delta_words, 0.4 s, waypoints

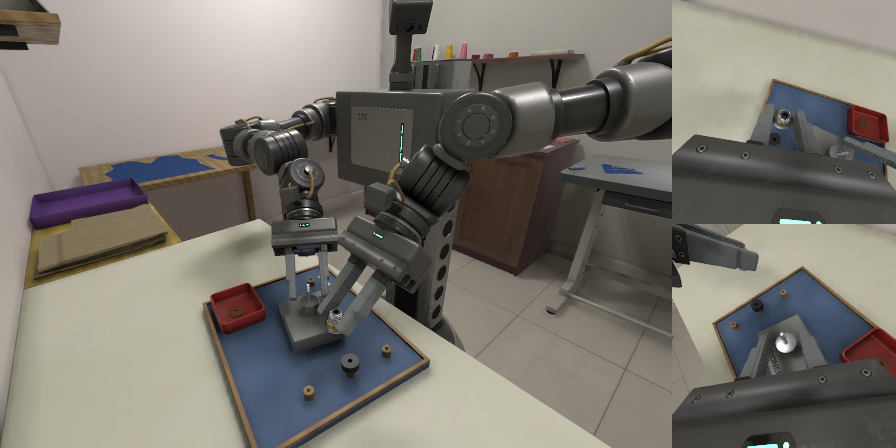R -52 311 417, 9 62 -78, -99 0 -11, 40. L -5 264 304, -60 66 -45, -59 0 80, 28. Camera 388, -1 42 91, 100 3 0

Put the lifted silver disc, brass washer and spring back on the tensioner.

R left 28 up 44 away 47 tipaway 0 L left 15 down 1 away 37 tipaway 0 close 5
